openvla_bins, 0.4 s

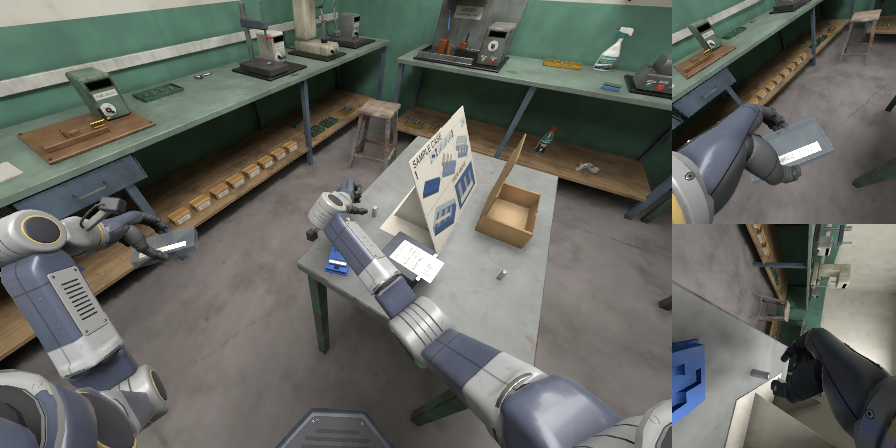R 76 -58 768, 72 19 67, -38 -70 60, 20, tips 15 23 124, 15 72 126, 6 43 74, -10 40 66, -21 39 59. L -401 46 577, 34 53 78, 39 67 -63, 61, tips 15 -8 124, 24 -84 125, 6 -85 125, -10 -43 55, -22 -42 51. Base. Camera 595, 0 -69 -73

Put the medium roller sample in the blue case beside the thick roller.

135 134 142 123 126 111 53 128 128 128 128 128 128 128 128 128 128 128 128 128 128 128 128 128 128 128 128 128 124 128 128 128 128 128 128 128 128 128 128 128 128 128 128 128 128 128 128
